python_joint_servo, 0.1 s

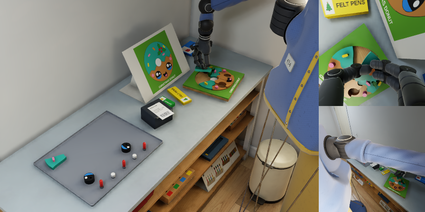R joints 92 121 -116 116 -68 -13 162, 207 -783 93, 2 -2 -100, 19 -98 3, 0, tips 0 -12 159, 15 5 158, -15 12 161. Torso joints 854. Camera 851 949 1276, -18 -76 -63, -98 22 1
arm.servo_j([1.607, 2.117, -2.021, 2.025, -1.179, -0.226, 2.820])
arm.gripper.move(0.000)
arm.move_thumb(0.000, -0.012, 0.159)
arm.move_index(0.015, 0.005, 0.158)
arm.move_middle(-0.015, 0.012, 0.161)
torso.move(0.854)

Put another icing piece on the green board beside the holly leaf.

arm.servo_j([1.604, 2.121, -2.062, 2.004, -1.132, -0.236, 2.784])
arm.move_thumb(0.000, -0.005, 0.155)
arm.move_index(0.015, 0.005, 0.157)
arm.move_middle(-0.015, 0.003, 0.157)
